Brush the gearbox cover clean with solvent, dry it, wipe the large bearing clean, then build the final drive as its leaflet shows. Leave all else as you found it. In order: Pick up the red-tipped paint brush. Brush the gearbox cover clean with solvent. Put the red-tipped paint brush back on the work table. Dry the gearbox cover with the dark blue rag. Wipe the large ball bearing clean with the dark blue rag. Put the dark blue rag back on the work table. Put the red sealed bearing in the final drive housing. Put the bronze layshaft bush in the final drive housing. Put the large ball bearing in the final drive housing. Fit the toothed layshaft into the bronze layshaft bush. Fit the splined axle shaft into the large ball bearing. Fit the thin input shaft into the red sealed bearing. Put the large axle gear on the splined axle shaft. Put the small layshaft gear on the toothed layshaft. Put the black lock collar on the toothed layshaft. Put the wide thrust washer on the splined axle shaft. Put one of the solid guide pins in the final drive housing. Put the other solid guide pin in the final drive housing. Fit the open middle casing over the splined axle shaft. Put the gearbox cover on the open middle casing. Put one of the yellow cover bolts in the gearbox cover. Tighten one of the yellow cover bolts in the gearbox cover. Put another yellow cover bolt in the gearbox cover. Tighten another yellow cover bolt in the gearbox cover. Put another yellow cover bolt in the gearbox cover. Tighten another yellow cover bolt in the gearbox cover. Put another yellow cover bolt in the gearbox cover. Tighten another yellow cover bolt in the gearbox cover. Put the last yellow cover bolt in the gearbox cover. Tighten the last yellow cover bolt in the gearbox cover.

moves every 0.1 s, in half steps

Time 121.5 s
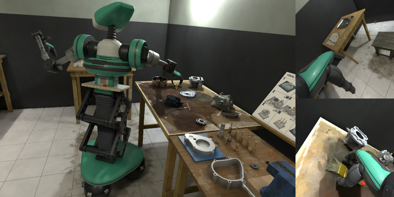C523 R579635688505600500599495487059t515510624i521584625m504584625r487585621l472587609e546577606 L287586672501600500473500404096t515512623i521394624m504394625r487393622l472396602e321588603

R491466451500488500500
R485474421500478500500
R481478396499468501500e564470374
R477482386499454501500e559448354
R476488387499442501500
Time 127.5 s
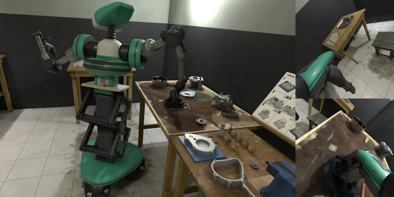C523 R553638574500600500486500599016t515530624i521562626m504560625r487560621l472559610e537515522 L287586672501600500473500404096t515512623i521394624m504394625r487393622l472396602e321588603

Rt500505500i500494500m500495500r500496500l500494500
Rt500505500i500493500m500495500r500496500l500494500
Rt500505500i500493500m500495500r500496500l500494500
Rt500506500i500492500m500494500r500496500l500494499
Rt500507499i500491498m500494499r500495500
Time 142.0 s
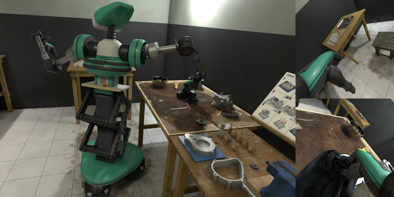C523 R590633613500600500438500579001t516536625i522552626m504552626r487547621l472549609e560532553 L287586672501600500473500404096t515512623i521394624m504394625r487393622l472396602e321588603

R550502519
R542502535
R525502545
R512502552500500500500
R510500550
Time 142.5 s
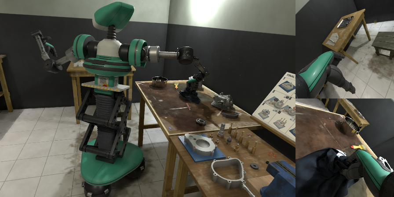C523 R597633623499600500437500578001t516536625i522552626m504552626r487547621l472549609e563546555 L287586672501600500473500404096t515512623i521394624m504394625r487393622l472396602e321588603

R521500543
R533502540
R529500535500500497500
R502502509
R474502480
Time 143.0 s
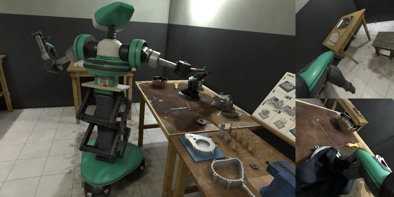C523 R601634630500600500438500579001t516536625i522552626m504552626r487547621l472549609e561569558 L287586672501600499473500404096t515512623i521394624m504394625r487393622l472396602e321588603

R457500477
R448500493
R443502506e508386515 Le500500500
R443502503
R453508484499504501500
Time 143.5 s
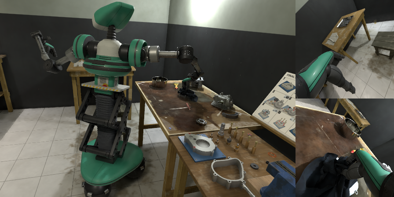C523 R587634628501600500438501578001t516536625i522552626m504552626r487547621l472549609e562545554 L287586672501600499473500404096t515512623i521394624m504394625r487393622l472396602e321589602

R456500472
R471500456
R484500447
R504502445
R524502452
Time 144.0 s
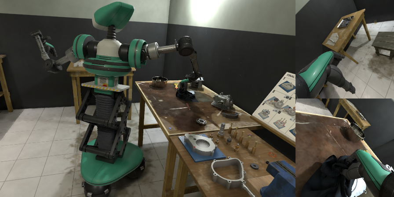C523 R582633617500600500438500579001t516536625i522552626m504552626r487547621l472549609e560532552 L287586672501600500473500404096t515512623i521394624m504394625r487393622l472396602e321588603

R540502464
R549504477
R554502494
R553500514
R544502530
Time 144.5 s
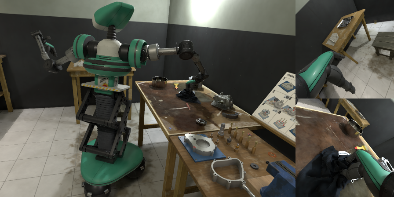C523 R595633615500600500438500579001t516536625i522552626m504552626r487547621l472549609e561537552 L287586672501600500473500404096t515512623i521394624m504394625r487393622l472396602e321588603

R531502543
R513502550
R505500553
R515500549
R528500542
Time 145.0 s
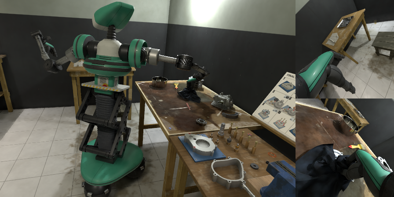C523 R599634627500600500438500579001t516536625i522552626m504552626r487547621l472549609e562558553 L287586672501600500473500404096t515512623i521394624m504394625r487393622l472396602e321588603

R526502528
R511500515
R488500492
R466502477
R453500486
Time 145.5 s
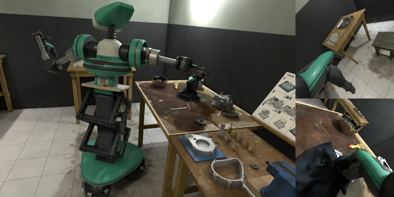C523 R597634627500600500438500579001t516536625i522552626m504552626r487547621l472549609e562561553 L287586672501600500473500404096t515512623i521394624m504394625r487393622l472396602e321588603

R450500507
R467502511
hold
hold
R500502497
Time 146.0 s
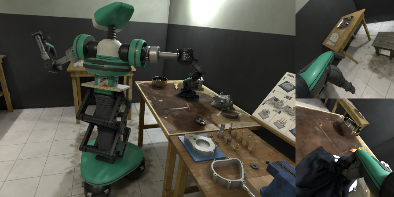C523 R591634629500600500438500579001t516536625i522552626m504552626r487547621l472549609e563548554 L287586672501600500473500404096t515512623i521394624m504394625r487393622l472396602e321588603

hold
hold
hold
hold
hold
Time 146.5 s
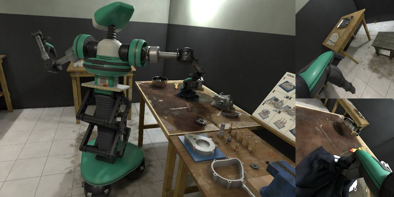C523 R591634628500600500438500579001t516536625i522552626m504552626r487547621l472549609e563548554 L287586672501600500473500404096t515512623i521394624m504394625r487393622l472396602e321588603

R493500498
R473498497
R457496488
R455498474
R467500460
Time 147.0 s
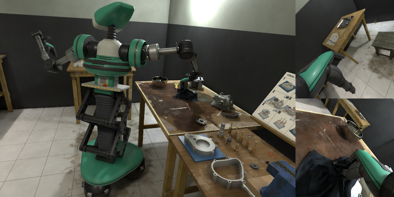C523 R583633625500600500438500579001t516536625i522552626m504552626r487547621l472549609e561537555 L287586672501600500473500404096t515512623i521394624m504394625r487393622l472396602e321588603

R483502451
R501502448
R521504451
R536504462
R546504477
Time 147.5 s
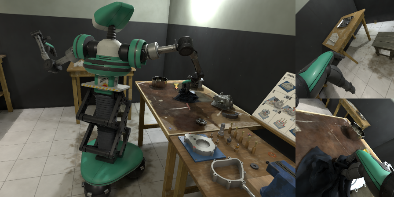C523 R587633613500600501438500579001t516536625i522552626m504552626r487547621l472549609e559531552 L287586672501600500473500404096t515512623i521394624m504394625r487393622l472396602e321588603

R553504493
R552502512
R544502528
R531502543
R519502550
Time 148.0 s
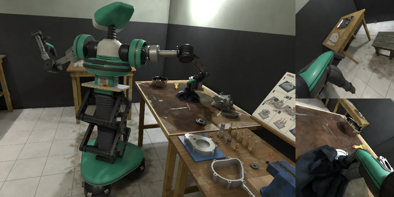C523 R597633619500600500438500579001t516536625i522552626m504552626r487547621l472549609e562543553 L287586672501600500473500404096t515512623i521394624m504394625r487393622l472396602e321588603

R509502551
R509500549
R523500544
R530502533
R511502512
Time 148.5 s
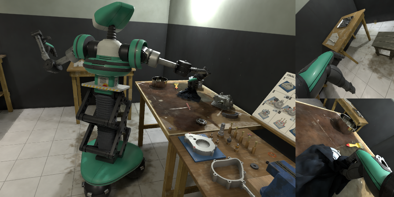C523 R601634630499600500439499579001t516536625i522552626m504552626r487547621l472549609e561568557 L287586672501600500473500404096t515512623i521394624m504394625r487393622l472396602e321588603

R488502489
R473500476
R470502476
R481502485
R493502495
